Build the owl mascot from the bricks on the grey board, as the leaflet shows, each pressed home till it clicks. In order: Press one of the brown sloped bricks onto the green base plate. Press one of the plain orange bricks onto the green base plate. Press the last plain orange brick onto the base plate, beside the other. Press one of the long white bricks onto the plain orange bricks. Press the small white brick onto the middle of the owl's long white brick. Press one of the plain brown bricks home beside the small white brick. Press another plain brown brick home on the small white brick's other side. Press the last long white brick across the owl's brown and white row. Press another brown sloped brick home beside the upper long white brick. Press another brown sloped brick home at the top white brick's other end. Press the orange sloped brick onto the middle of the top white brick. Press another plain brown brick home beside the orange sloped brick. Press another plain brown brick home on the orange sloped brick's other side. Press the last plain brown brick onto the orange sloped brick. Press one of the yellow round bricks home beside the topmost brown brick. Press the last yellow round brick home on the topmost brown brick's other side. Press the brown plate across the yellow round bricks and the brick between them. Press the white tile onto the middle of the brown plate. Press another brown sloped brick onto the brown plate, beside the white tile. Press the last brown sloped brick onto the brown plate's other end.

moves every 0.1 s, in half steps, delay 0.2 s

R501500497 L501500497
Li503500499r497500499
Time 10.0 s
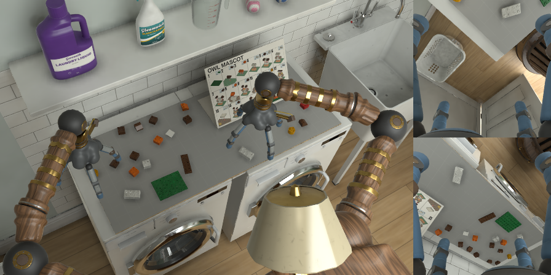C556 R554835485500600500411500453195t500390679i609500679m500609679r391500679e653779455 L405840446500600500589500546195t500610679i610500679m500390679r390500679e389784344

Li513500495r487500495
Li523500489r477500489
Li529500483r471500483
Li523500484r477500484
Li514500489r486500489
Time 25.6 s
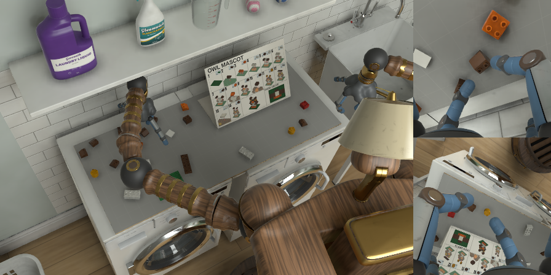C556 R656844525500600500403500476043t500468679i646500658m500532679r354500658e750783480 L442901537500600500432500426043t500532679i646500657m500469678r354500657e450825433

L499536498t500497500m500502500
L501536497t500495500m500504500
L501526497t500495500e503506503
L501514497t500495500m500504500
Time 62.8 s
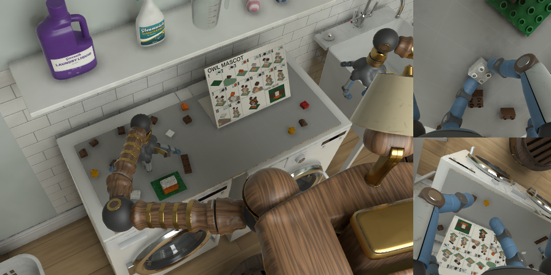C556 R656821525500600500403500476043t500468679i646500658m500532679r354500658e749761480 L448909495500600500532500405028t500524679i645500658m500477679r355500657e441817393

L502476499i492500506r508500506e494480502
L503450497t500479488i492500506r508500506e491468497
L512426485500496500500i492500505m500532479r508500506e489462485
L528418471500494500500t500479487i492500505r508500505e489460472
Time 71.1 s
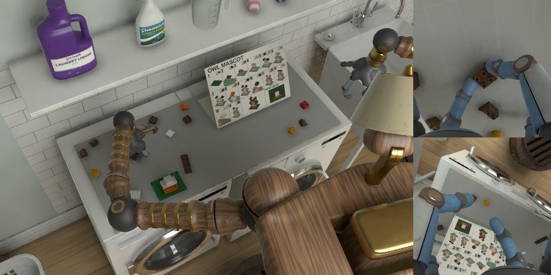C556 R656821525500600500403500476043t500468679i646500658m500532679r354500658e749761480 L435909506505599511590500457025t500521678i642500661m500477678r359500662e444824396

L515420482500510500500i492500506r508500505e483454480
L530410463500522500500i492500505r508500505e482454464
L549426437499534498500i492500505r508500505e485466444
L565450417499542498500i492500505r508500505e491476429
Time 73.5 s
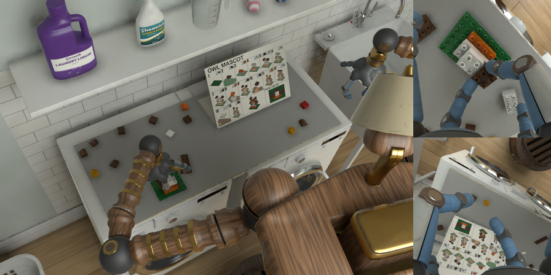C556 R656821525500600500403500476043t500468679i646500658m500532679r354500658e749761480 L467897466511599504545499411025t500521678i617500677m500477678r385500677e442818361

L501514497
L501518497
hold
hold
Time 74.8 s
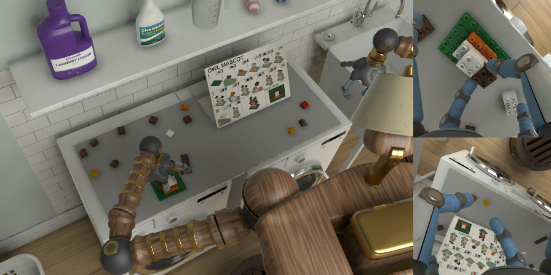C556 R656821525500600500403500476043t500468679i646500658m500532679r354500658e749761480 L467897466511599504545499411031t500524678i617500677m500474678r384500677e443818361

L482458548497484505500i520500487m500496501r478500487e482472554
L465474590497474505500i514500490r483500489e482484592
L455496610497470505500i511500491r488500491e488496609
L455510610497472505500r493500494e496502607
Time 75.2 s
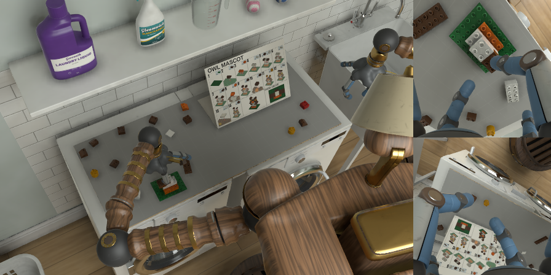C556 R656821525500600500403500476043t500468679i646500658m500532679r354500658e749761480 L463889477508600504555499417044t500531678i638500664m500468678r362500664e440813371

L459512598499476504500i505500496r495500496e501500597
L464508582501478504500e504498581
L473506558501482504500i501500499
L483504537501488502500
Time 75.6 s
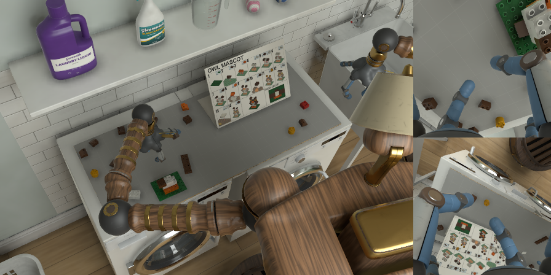C556 R656821525500600500403500476043t500468679i646500658m500532679r354500658e749761480 L453890499505600503570498429044t500532678i646500658m500468679r354500657e440813393

L491502518
Li503500497
hold
L501502496503500501500
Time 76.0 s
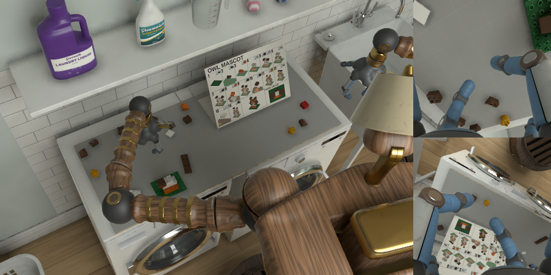C556 R656821525500600500403500476043t500468679i646500658m500532679r354500658e750761480 L451891504505600503574498433044t500532678i642500661m500468679r354500658e440814398

L501502497
B500499500
Li504500496 B503491500
B508476500
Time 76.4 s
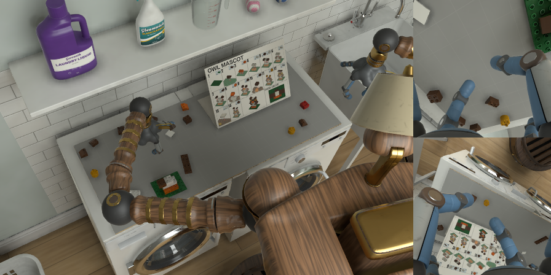C556 R656821525500600500403500476043t500468679i646500658m500532679r354500658e750761480 L451891504504600504574499433044t500532678i643500660m500468679r354500658e441814397

B512464500
Li503500497 B513460500
B512465500
B507479500
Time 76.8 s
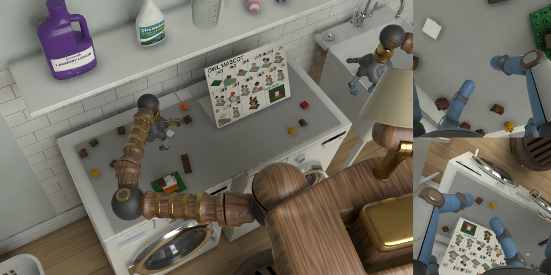C556 R668822533500600500403500476043t500468679i646500658m500532679r354500658e761761487 L463891512505600504574499433044t500532678i643500660m500468679r354500658e452814405

Li503500497
L489504491
hold
Li503500497
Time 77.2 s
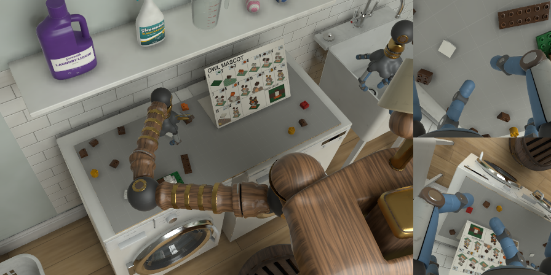C556 R672821535500600500403500476043t500468679i646500658m500532679r354500658e766760491 L468891514504600504574499433044t500532678i642500661m500468679r354500658e457814407

hold
Li503500497
Li503500497
Li503500497
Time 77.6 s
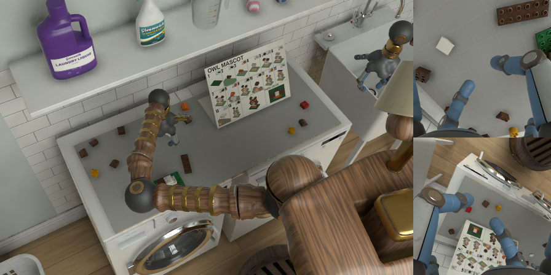C556 R673821535500600500403500476043t500468679i646500658m500532679r354500658e766761490 L468891515504600504574499433044t500532678i640500663m500468679r354500658e457814408

Li506500494
hold
L497504509500498500500
L487508530500494500500
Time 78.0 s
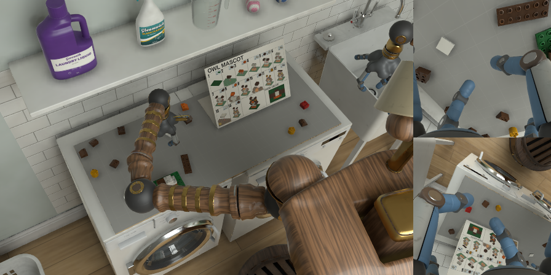C556 R672821535500600500403500476043t500468679i646500658m500532679r354500658e766761490 L468891514504600504574499433044t500532678i639500663m500468679r354500658e457814408

L476516554499486503500
L465522579497478503500e519498589
L460526594497472503500e527496607
L457526599497468505500e536496614
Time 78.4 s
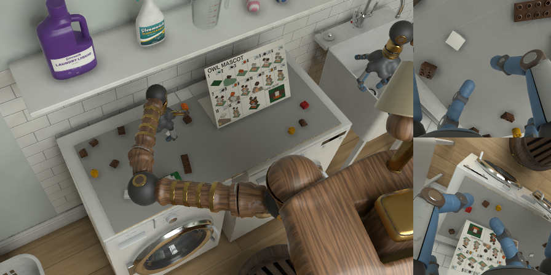C556 R672821535500600500403500476043t500468679i646500658m500532679r354500658e766761490 L462894526504600503580499441044t500532678i640500663m500468679r354500658e460814420

L460524589497472505500e543496608
L467520577497478505500e546496599
L474514559500484506500e539496578
L480510542502490506500e531498555
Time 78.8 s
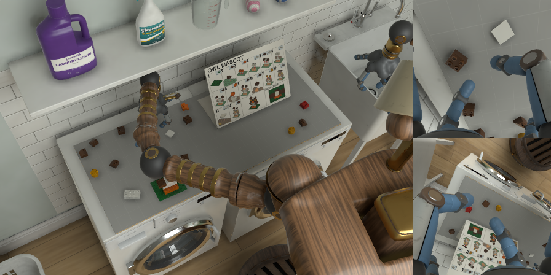C556 R672821535500600500403500476043t500468679i646500658m500532679r354500658e766760490 L454899545502600499591498459044t500532678i640500663m500468679r354500658e469814443

L487506523e519498532
hold
L500500500
hold
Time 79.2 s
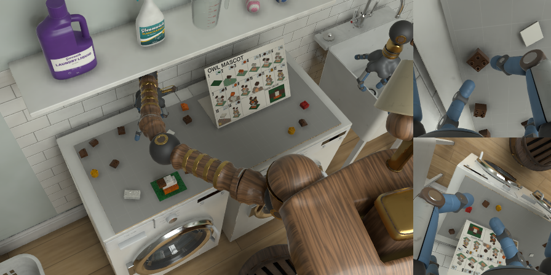C556 R672821535500600500403500476043t500468679i646500658m500532679r354500658e766761490 L451901552500600500593500463044t500532678i640500663m500468679r354500658e473813451

hold
L502520499500500500500
L503538501500502500500t500498500m500502500
L503540501t500496500m500504500
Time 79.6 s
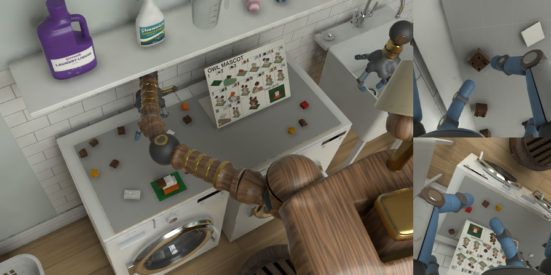C556 R672821535500600500403500476043t500468679i646500658m500532679r354500658e766761490 L451902552500600500593500463044t500532678i640500663m500468679r354500658e474814451

L501526497m500504500
L501514497t500496500m500504500
Lt500496500m500504500
Lt500496500m500504500
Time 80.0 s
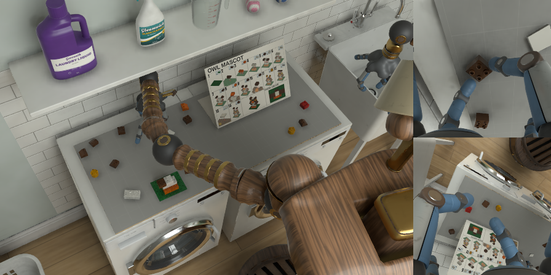C556 R672821535500600500403500476043t500468679i646500658m500532679r354500658e766761490 L451909552500600500592500462036t500527678i640500663m500472679r354500658e476817453

Lt500496500m500505500
Lt500496500m500505500
Lt500497498m500506497
Lt500488493i503500498m500518489r503500503
L501496497t500480488i499500501m500529481r507500506
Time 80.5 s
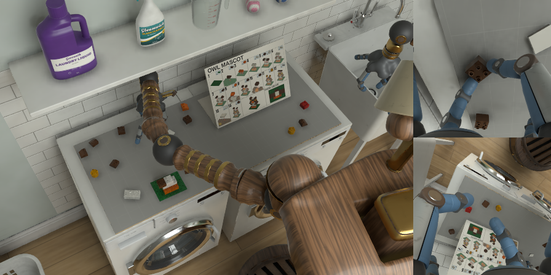C556 R672821535500600500403500476043t500468679i646500658m500532679r354500658e766761490 L451909552500600500592500462028t500524679i640500663m500476680r354500658e476817453

L501474497t500477486i495500504m500531479r509500508
L504452492500502500500i491500507m500530480r508500507
L517454463500512500500i491500506m500530481r508500506e465480453
L528472427500524500500i494500505r508500506e450490420
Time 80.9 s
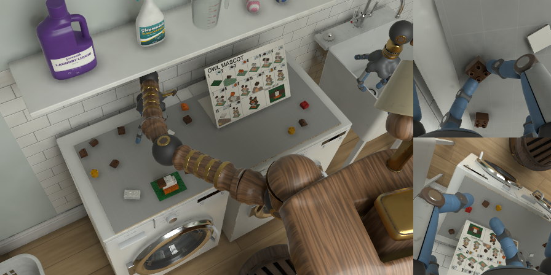C556 R672821535500600500403500476043t500468679i646500658m500532679r354500658e766761490 L451905552500600500592500462025t500523678i638500664m500478677r361500664e474815451

L538484401499530498500i496500503r506500504e449500399
L545486390499534498500i493500504r505500503e455502391
L547488387499534498500i495500503r502500502e463504390
L546488385497532497500i498500501r504500502e470498398
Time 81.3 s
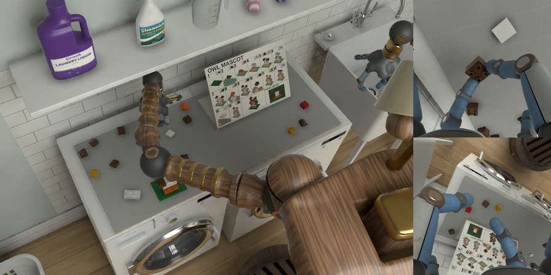C556 R672821535500600500403500476043t500468679i646500658m500532679r354500658e766761490 L458898536499600501584501446025t500522678i631500670m500478677r370500670e462814429

L546484385497528497500i497500502r505500503e476496398
L544478386497522497500e482492401
L543476384497520497500i497500502r505500502e486488401
L542476385497522497500e491484404
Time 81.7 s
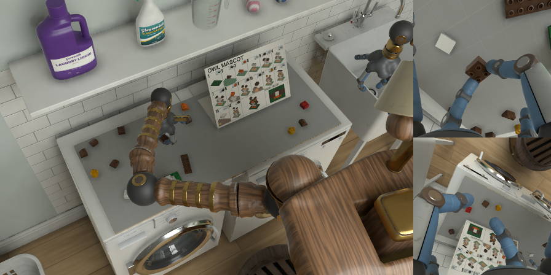C556 R672821535500600500403500476043t500468679i646500658m500532679r354500658e766761490 L467895512499600501569502428025t500522678i625500673m500478677r375500673e456813405

L537482384497524497500i501500499r503500501e497484402
L533486384497524499500r505500502e502486400
L525494399497522499500e506488411
L518498420497520497500i498500501r505500502e508492430
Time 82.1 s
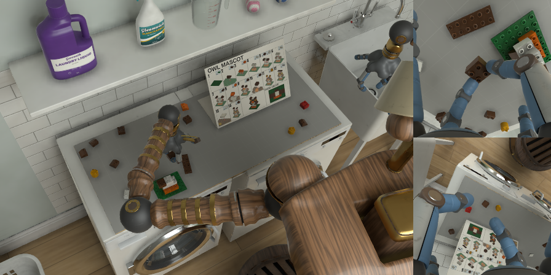C556 R672821535500600500403500476043t500468679i646500658m500532679r354500658e766761491 L475890487499600501556501417025t500522678i623500674m500478677r379500675e455810381

L509502453497512497500e504492463
L503504482
hold
hold
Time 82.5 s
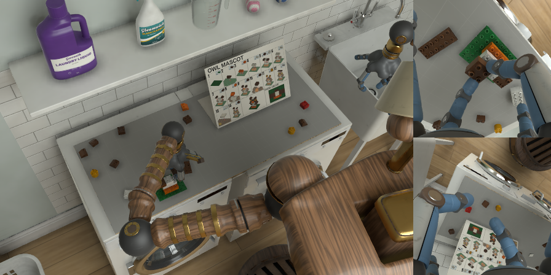C556 R672821535500600500403500476043t500468679i646500658m500532679r354500658e766761491 L479889473500600501546501411025t500522678i622500675m500478677r384500677e457809371

L501512497497500499500
L503526497497500497500
L503530497
L502524499
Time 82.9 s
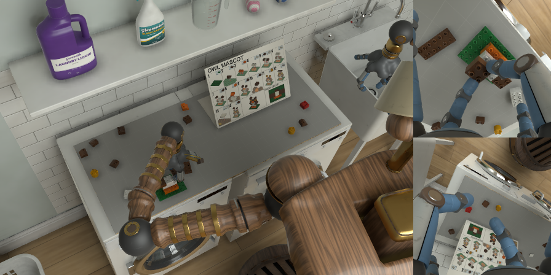C556 R672821535500600500403500476043t500468679i646500658m500532679r354500658e766761491 L478891473501600499547499411025t500522678i622500675m500478677r385500677e457810372

L500514500
hold
L501500497
hold
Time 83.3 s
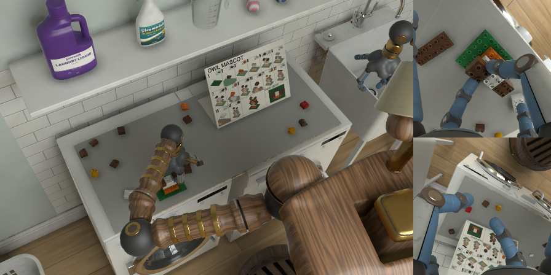C556 R672821535500600500403500476043t500468679i646500658m500532679r354500658e766761491 L479895473501600498547498411025t500522678i622500675m500478677r385500677e457812372

hold
L499504496500498500500
L496508495
L499508496
L501506497
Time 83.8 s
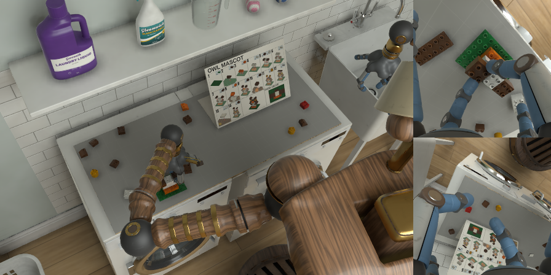C556 R672821535500600500403500476043t500468679i646500658m500532679r354500658e766761491 L478895472501600498547498412025t500522678i622500675m500478677r385500677e457813372

L501506497
L499506498
L499508498
L501510497
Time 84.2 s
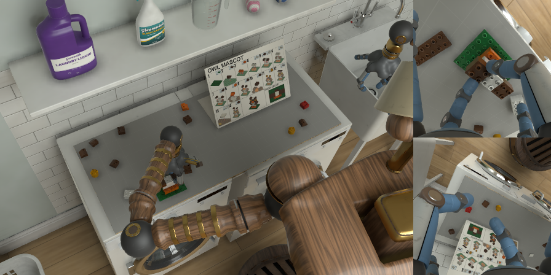C556 R672821535500600500403500476043t500468679i646500658m500532679r354500658e766761491 L478897472502600498547498412025t500522678i622500675m500478677r385500677e457813372

L502514499
L502518499
hold
hold
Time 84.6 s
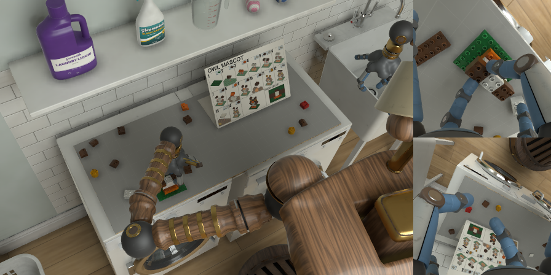C556 R672821535500600500403500476043t500468679i646500658m500532679r354500658e766761491 L478898472501600498547498412025t500522677i622500675m500478677r385500677e458814372

hold
L501506497t500489494i499500500m500516492
L501502497t500499500i500501500m500501500
L501500497t500501500i501500500m500499500
L501500497t500501500i501500500m500499500
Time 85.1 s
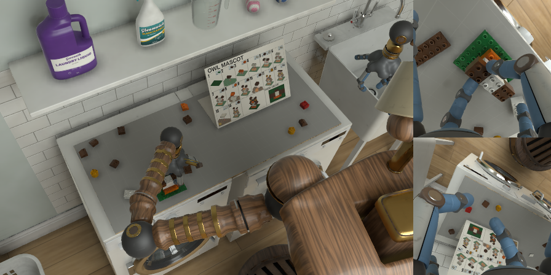C556 R672821535500600500403500476043t500468679i646500658m500532679r354500658e766761491 L478898472501600498547498412026t500522678i621500675m500477677r385500677e458814372

L502498499t500502499m500499499
L502492499t500502499m500498499
R505502496 L501472497t500506500i509500494m500494500r487500494e496480499
R507504496 L506450498501504497500i512500492m500494501r483500491e493468498
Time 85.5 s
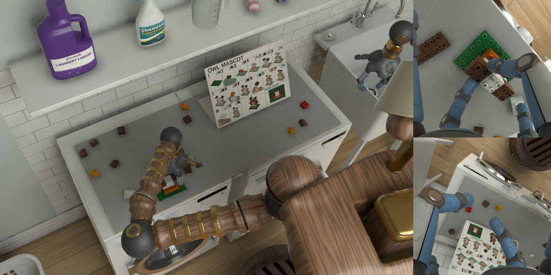C556 R672821535500600500403500476043t500468679i646500658m500532679r354500658e766761491 L478897472501600498547498412031t500525678i622500675m500475678r385500677e458814372

R507502496 L527434499504526492500t500504501i513500491r480500488e491462499
L553430501504552488500t500502501i514500490r484500489
L575450502505568484500i512500490r486500490
R501502497 L589478502504574480500i509500492m500499501r490500492
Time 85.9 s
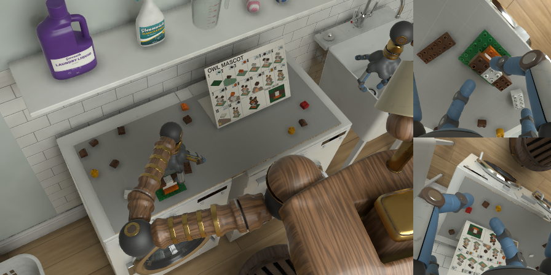C556 R673821535500600500403500476043t500468679i646500658m500532679r354500658e767761490 L482886472505600500535498406041t500531678i634500667m500470678r367500667e456806371

L587498502501566483500i504500496
L575510502499552485500i505500496e496506544
L553518501499536490500i505500496
L530522501500520494500i505500496
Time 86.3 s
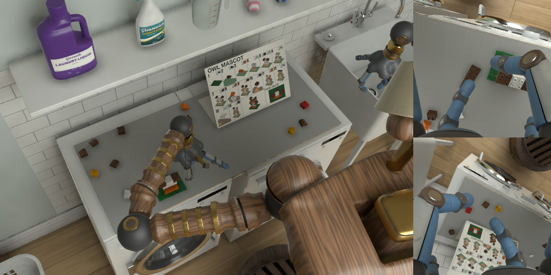C556 R673821535500600500403500476043t500468679i646500658m500532679r354500658e767761490 L500881473516599496485499401044t500531679i641500662m500468679r355500658e455807378

L512516498499508496500
L503506497
hold
hold
